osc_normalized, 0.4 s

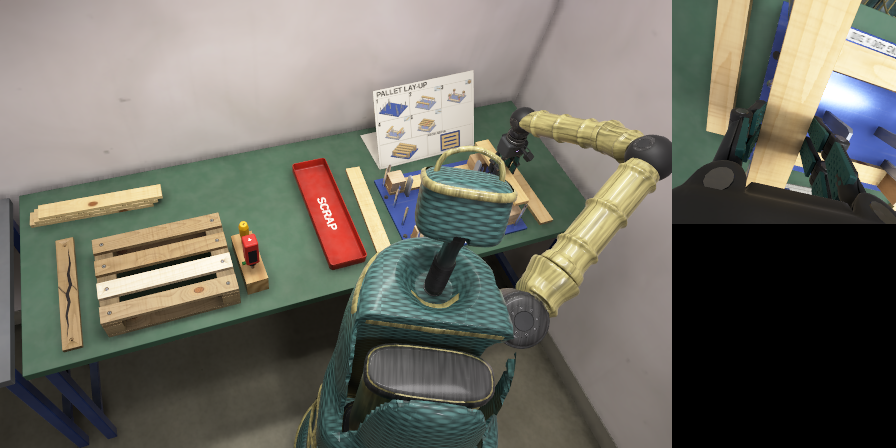R 805 -337 150, -1 -1 -100, -42 91 0, 54. Base. Camera -556 226 1568, 59 0 -81, 10 -99 7

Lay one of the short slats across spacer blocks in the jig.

[-0.004, 0.001, -0.125, 0.000, 0.000, 0.000, 0.24, 0.000, 0.000, 0.000]
